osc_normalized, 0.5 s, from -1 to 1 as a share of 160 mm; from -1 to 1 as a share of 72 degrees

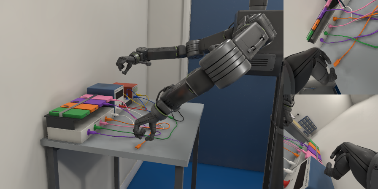R 665 -122 1029, 33 54 -77, 17 77 61, 7, tips 15 26 90, 15 53 92, 6 36 62, -9 34 55, -18 33 50. L 426 292 854, 7 17 -98, -98 18 -4, 6, tips 14 -26 90, 15 -53 92, 6 -36 62, -8 -33 55, -18 -33 50. Base. Camera 178 1184 1255, 27 -93 -24, -96 -28 1

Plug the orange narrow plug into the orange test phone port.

[0.000, 0.000, 0.000, 0.000, 0.000, 0.000, 0.84, 0.000, 0.000, 0.000, 0.000, 0.000, 0.000, 0.000, 0.000, 0.000, 0.000, 0.000, 0.000, 0.000, 0.000, 0.000, 0.094, -0.129, -0.122, -0.001, 0.001, -0.007, 0.86, 0.000, 0.000, 0.000, 0.000, 0.000, 0.000, 0.000, 0.000, 0.000, 0.000, 0.000, 0.000, 0.000, 0.000, 0.000, 0.000, 0.000, 0.000]
